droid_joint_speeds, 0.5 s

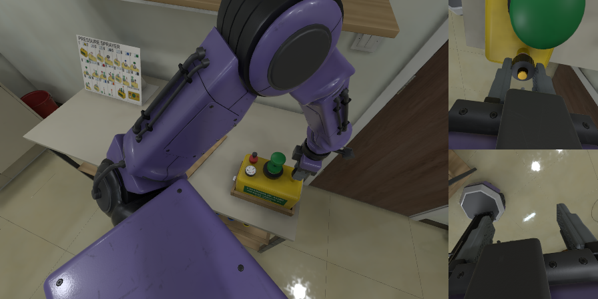R joints 153 6 -54 79 48 -96 -26, 416 -569 465, 0 0 -100, 0 -100 0, 94. L joints 143 -15 15 105 15 -42 147, 470 95 202, 0 0 -100, 88 48 0, 33. Torso joints 823. Base. Head 48 56. Camera 98 53 747, 37 42 -83, 74 -67 0

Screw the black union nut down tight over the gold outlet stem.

[0.00, 0.00, 0.00, 0.00, 0.00, 0.00, 0.00, 0.00, -0.06, -0.02, -0.01, -0.01, -0.01, 0.05, -0.02, 0.70, 0.000, 0.000, 0.000, 0.000, 0.00, 0.00]
